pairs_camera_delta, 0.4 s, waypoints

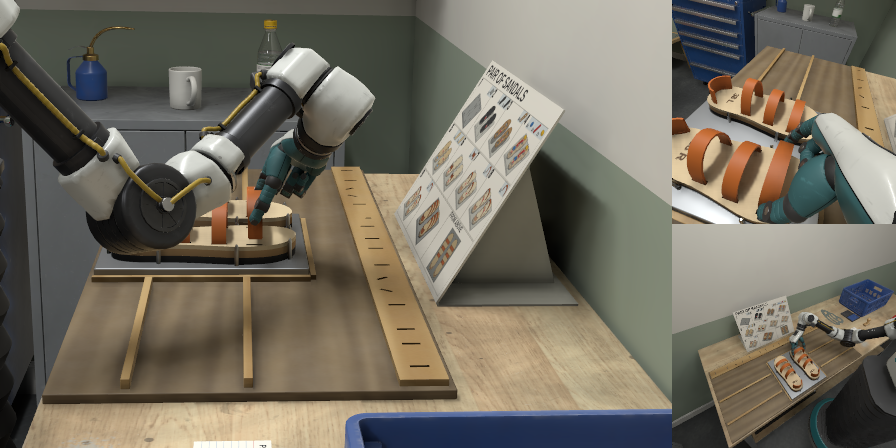R -110 -26 1568, -49 84 22, -6 -29 95, 54, tips 15 0 125, 15 93 126, 7 45 62, -10 43 56, -22 42 51. Base. Camera 525, 3 -96 -29

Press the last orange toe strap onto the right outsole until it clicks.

position x=-1 y=+3 z=-1 rotation rx=-0.2 ry=-0.6 rz=+0.4 grip=-15 thumb thumb_x=+0 thumb_y=+18 thumb_z=+1 index index_x=+1 index_y=-17 index_z=+1 middle middle_x=+0 middle_y=+0 middle_z=+0 ring ring_x=+0 ring_y=+0 ring_z=+0 little little_x=+1 little_y=+0 little_z=+0 | base forward=+0 left=+0 turn_left=+0.0
